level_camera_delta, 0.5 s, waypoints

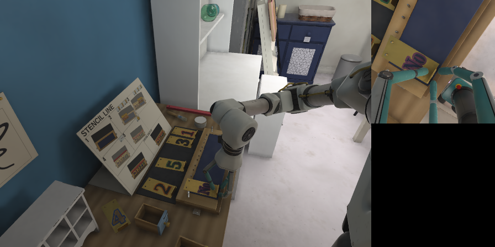R 107 675 506, -12 99 4, 95 13 -29, 24, tips 0 -18 200, 16 10 200, -16 9 200. Base. Camera 716, -1 60 80, 100 2 0

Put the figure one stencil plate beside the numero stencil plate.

R493458537500501500494t500503500i498499500m502499500 B500500500
